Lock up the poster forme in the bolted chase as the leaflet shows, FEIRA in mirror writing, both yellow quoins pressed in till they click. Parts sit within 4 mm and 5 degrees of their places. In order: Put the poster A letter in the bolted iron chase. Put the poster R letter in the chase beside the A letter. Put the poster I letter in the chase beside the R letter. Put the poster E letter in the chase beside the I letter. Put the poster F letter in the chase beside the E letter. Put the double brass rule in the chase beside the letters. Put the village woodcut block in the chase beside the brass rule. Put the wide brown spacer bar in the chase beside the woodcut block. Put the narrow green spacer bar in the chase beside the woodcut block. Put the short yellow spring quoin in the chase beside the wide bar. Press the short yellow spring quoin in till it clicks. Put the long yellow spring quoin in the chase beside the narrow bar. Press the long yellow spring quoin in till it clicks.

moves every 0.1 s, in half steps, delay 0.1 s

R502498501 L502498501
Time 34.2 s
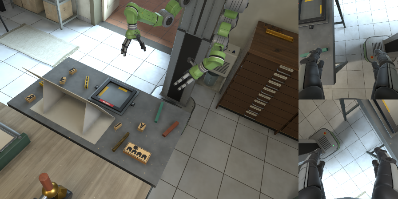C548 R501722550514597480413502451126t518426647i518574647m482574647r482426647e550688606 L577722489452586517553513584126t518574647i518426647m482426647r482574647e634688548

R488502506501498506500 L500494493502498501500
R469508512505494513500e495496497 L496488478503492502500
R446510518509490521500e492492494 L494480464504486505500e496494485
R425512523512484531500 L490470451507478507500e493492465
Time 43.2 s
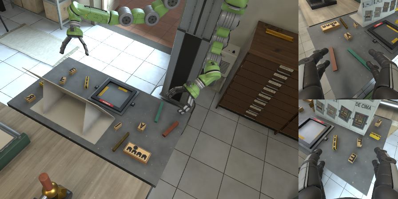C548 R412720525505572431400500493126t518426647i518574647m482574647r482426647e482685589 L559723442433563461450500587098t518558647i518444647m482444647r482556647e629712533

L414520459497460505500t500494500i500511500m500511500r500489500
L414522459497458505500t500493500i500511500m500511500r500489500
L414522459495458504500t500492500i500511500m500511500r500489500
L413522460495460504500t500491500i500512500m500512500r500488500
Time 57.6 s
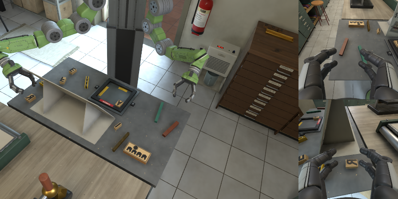C548 R363733457571553453444500417057t518463646i518537646m482537646r482464646e382693532 L570720453464560429411500545058t518537647i518463647m482463646r482536647e550711555

B502493504
hold
hold
hold
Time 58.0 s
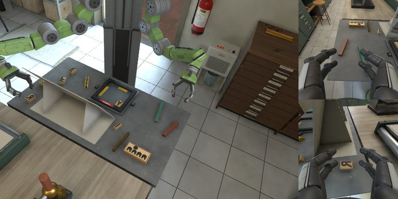C548 R362733453571553454446500416057t518463646i518537646m482537646r482464646e379693529 L569720453465560428410500544058t518537647i518463647m482463646r482536647e547711555

hold
hold
R502516504
R508530506500502500500
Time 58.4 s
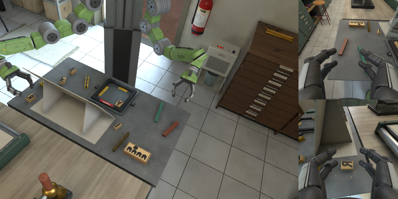C548 R362733454571553454446500416057t518463646i518537646m482537646r482464646e379692529 L569720454465560428410500544058t518537647i518463647m482463646r482536647e547711555

R514540505
R514540500
R512534496
R510526497
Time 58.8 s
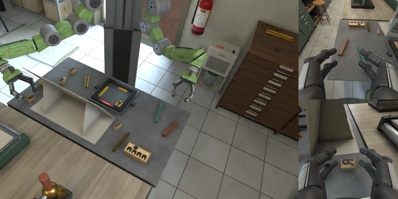C548 R364741454571553453445500416057t518463646i518537646m482537646r482464646e380697529 L569720454465560428410500544058t518537647i518463647m482463646r482536647e547711555

R506514499
R503504502
hold
hold
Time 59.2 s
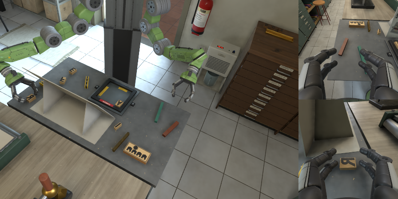C548 R365745453571553453445500416057t518463646i518537646m482537646r482464646e381698529 L569720453465560428410500544058t518537647i518463647m482463646r482536647e547711555

Rm500486501r500514501
Rm500482497r500518497
Rm500479495r500521495
Rm500480494r500520494
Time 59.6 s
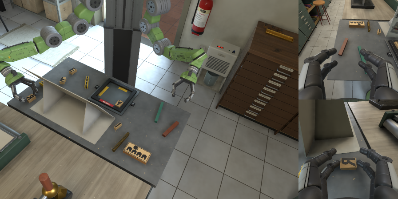C548 R365745453571553453445500417057t518463646i518537646m482528647r482472647e381698529 L569720454465560428410500544058t518537647i518463647m482463646r482536647e547711555

Rm500480494r500520494
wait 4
R502482501
R502466501
R498458503504496505500
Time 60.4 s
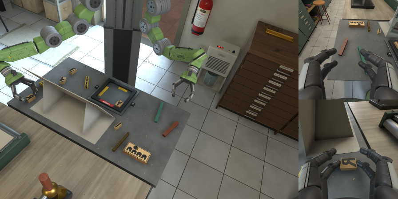C548 R365744453571553453445500417057t518463646i518537646m482527646r482473646e381698529 L569720453465560428410500544058t518537647i518463647m482463646r482536647e547711555

R495458507506492509500
R489466505510486517500
R485478507513480524500
R480486508515476530500
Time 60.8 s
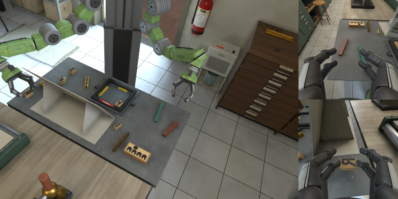C548 R363736454569560459449500414057t518463646i518537646m482527646r482473646e380692527 L569720454465560428410500544058t518537647i518463647m482463646r482536647e547711555

R477490511517472534500
R475492511517468539500
R472494515514466542500
R474494516512464545500e520482475
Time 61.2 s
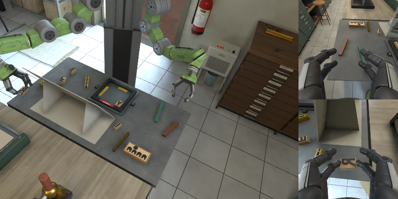C548 R358735456559579481468501405057t518463646i518537646m482527646r482473646e379684520 L569720453465560428410500544058t518537647i518463647m482463646r482536647e547711555

R474492519510462549500
R478484524505460548500
R485478528502458546500
R492464531499458543500
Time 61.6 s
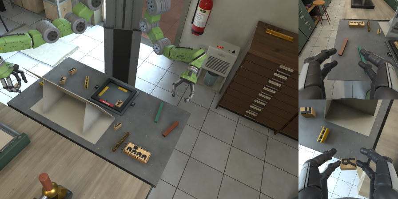C548 R351734461532595499495501400057t518463646i518537646m482527646r482473646e384683517 L569720453465560428410500544058t518537647i518463647m482463646r482536647e547711555

R503454534497458542500
R515444538493456541500
R525436537491454540500
R539424535489452536500
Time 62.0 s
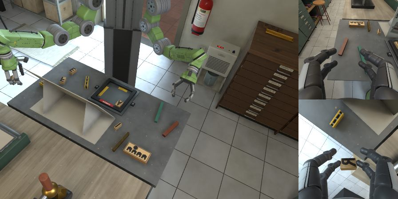C548 R350725467500600501525501403057t518463646i518537646m482527646r482473646e395690523 L569720453465560428410500544058t518537647i518463647m482463646r482536647e547711555

R548418532487452532500
R560414523484452530500
R571412514483450527500
R584416499484450523500
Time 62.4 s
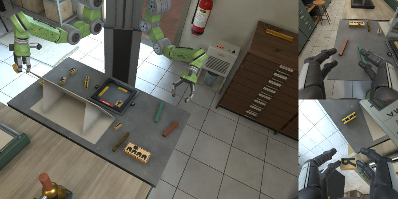C548 R359708473476596486557502418057t518463646i518537646m482527646r482473646e409693533 L569720454465560428410500544058t518537647i518463647m482463646r482536647e547711555

R594422481486450517500
R602438460489454509500
R605456445493458503500
R611480444498458499500
